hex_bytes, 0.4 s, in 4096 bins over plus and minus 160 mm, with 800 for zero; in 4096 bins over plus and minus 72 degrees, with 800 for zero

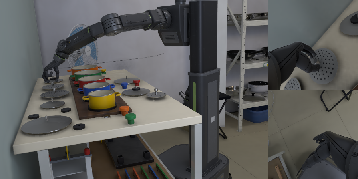R 319 736 2065, -70 64 -33, 40 73 55, 81, tips 13 -10 103, 18 89 104, 3 90 105, -11 90 102, -24 88 86. L -470 278 1463, 0 100 0, 100 0 10, 31, tips 13 -17 104, 20 -61 105, 5 -62 105, -8 -34 56, -18 -33 50. Base. Camera 1177, -1 24 97, 100 6 0

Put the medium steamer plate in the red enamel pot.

8008008008008008000008008008008008008008008008008008008008008008007F980282E800800800C157FF7BE8008018638007FF85F800800800800800800800800800800
